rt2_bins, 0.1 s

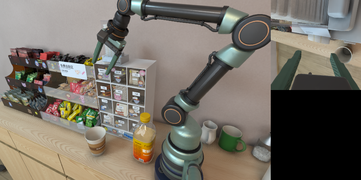R 342 -51 1244, 55 -8 -83, -83 1 -56, 59. Camera 16 375 1389, 35 -83 -43, -92 -39 0

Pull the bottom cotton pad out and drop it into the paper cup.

0 128 126 128 127 127 126 67
